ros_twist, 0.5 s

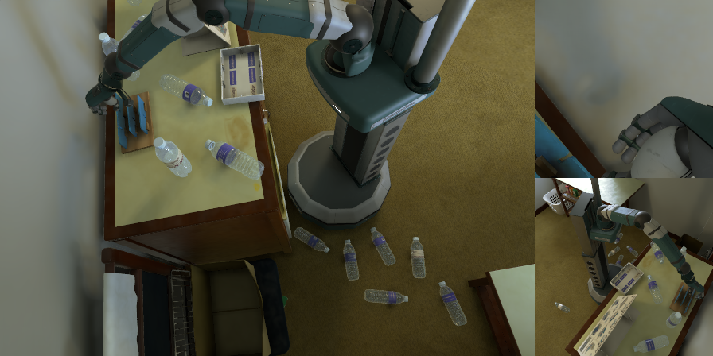R 744 -346 1071, 6 -20 -98, 96 -27 11, 22, tips 15 28 124, 21 66 125, 4 65 126. Base. Camera 496 508 2001, -8 -36 -93, -86 49 -12

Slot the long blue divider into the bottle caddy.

twist: {linear: {x: 0.001, y: -0.001, z: -0.050}, angular: {x: 0.00, y: 0.00, z: 0.00}}
gripper: {position: 0.022}
thumb: {thumb_x: 0.000, thumb_y: 0.000, thumb_z: 0.000}
index: {index_x: 0.000, index_y: 0.000, index_z: 0.000}
middle: {middle_x: 0.000, middle_y: 0.000, middle_z: 0.000}
cmd_vel: {linear: {x: 0.000, y: 0.000}, angular: {z: 0.000}}
